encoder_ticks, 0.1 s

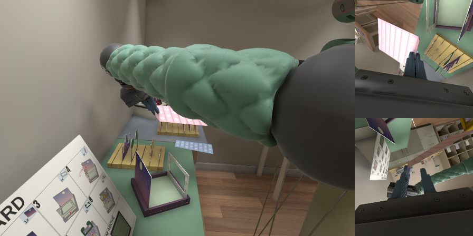R joints 97 48 -100 101 -25 60 112, 734 -73 342, -33 83 -46, -94 -28 18, 30. L joints 95 36 -93 95 -47 83 -26, 730 31 311, -49 -42 -76, 84 1 -54, 0. Torso joints 713. Camera 694 681 519, -6 -94 -33, -100 3 8
3157,2589,912,3197,1768,2731,3318,30,3129,2455,988,3128,1519,2991,1751,0,713

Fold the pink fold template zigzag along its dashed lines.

3166,2586,896,3191,1816,2690,3436,30,3129,2455,988,3128,1519,2992,1750,0,713
